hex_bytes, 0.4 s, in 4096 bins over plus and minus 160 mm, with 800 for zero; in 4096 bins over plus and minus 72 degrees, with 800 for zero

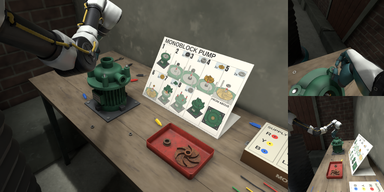R -239 381 801, -2 99 -17, -99 0 14, 2, tips 17 34 106, 19 57 108, 6 44 66, -10 42 59, -21 41 53. Base. Camera 592, -1 57 82, 100 1 0

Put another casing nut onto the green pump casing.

80B7E586D800800800FE6800800800800800800800800800800800800800800800800800800
